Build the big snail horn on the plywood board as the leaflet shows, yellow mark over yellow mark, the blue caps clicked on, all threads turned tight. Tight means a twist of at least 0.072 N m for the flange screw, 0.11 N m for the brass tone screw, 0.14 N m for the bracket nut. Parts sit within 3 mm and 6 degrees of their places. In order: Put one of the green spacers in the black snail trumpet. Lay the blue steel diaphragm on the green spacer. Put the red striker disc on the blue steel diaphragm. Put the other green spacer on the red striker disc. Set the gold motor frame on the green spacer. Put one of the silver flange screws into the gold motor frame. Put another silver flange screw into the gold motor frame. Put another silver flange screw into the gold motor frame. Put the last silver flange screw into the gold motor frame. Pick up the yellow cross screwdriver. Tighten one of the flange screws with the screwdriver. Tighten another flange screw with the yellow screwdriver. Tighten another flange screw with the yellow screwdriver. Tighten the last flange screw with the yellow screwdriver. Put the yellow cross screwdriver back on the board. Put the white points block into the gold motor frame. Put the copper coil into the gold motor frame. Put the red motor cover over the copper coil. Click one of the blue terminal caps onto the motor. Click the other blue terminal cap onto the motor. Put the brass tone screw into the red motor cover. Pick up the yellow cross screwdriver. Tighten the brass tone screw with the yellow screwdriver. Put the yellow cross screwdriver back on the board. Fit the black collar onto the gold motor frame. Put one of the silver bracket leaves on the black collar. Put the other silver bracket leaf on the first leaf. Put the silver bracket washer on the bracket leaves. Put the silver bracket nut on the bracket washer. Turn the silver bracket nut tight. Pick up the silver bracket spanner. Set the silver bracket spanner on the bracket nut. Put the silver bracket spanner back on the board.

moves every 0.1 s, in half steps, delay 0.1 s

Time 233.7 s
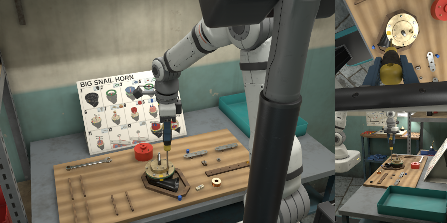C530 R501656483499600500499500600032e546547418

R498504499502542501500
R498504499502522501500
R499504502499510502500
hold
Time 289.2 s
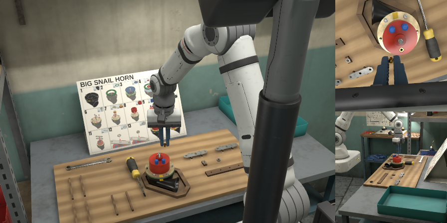C530 R497675498500600500400500496008e536556438

R487534498
R497514501
hold
hold
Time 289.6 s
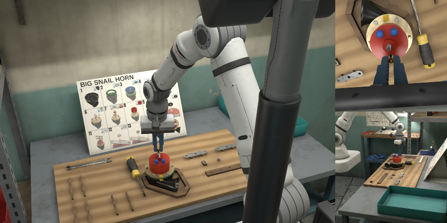C530 R494680498500600500400500493008e532559440

hold
R500506500
R500512500499500497500
R500514500
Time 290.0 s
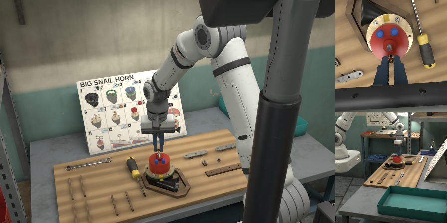C530 R494681498500600500400500494008e532559440

R499512502
R500508500
hold
hold
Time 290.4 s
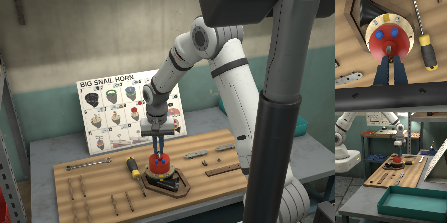C530 R494683498501600499400501494008e530560442

hold
R501504498
R500508500
R500508500
hold
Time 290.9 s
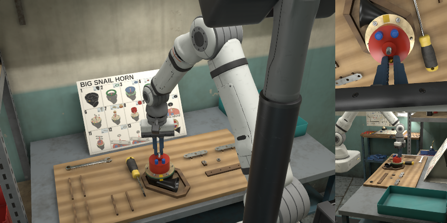C530 R494684498501600499400501494008e530561442

hold
R500502500500500500510
R500502500500500500506
hold
hold
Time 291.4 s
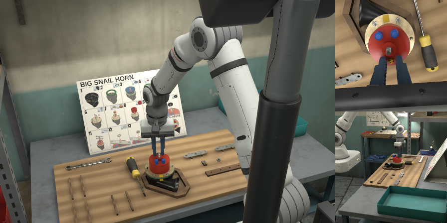C530 R494684498501600499400501494018e530561442

hold
hold
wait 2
R500488500
R498474499
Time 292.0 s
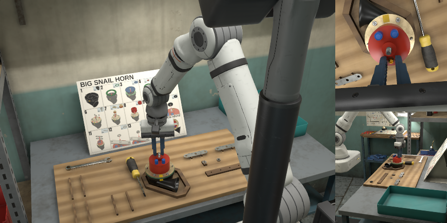C530 R494684498501600499400501494014e530561442

R494454501
R491444503499496502500
R488456504499470502500
R487480506499442502536
